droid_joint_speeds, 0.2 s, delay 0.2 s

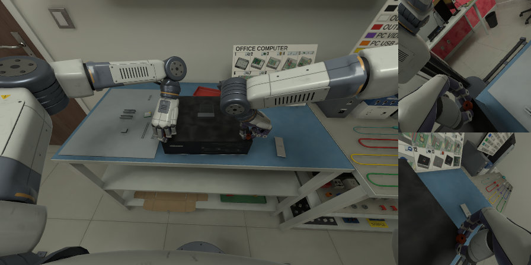R joints 113 25 -116 113 85 -100 148, 490 -151 109, 0 0 -100, 40 -92 0, 16, tips 15 28 124, 24 59 126, 6 59 125, -10 40 66, -21 40 59. L joints 100 28 -104 86 126 -107 -134, 471 153 107, 0 -1 -100, 98 -19 0, 14, tips 15 -30 124, 25 -60 126, 7 -59 125, -10 -40 66, -21 -39 60. Torso joints 600. Base. Head 4 48. Camera 129 5 510, 67 5 -74, 7 -100 0

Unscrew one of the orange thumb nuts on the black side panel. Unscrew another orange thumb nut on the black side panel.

[0.00, 0.01, 0.00, 0.01, 0.00, 0.00, 0.00, 1.00, 0.005, 0.023, -0.010, -0.001, -0.012, -0.003, 0.000, -0.011, -0.004, 0.000, 0.000, -0.005, 0.005, 0.000, -0.005, 0.00, 0.01, 0.01, 0.02, 0.02, 0.02, 0.05, 1.00, 0.000, -0.017, -0.006, 0.000, 0.010, 0.000, 0.000, 0.006, -0.004, 0.000, 0.000, -0.005, 0.000, 0.000, 0.000, 0.000, 0.000, 0.000, 0.00, 0.00, 0.00]
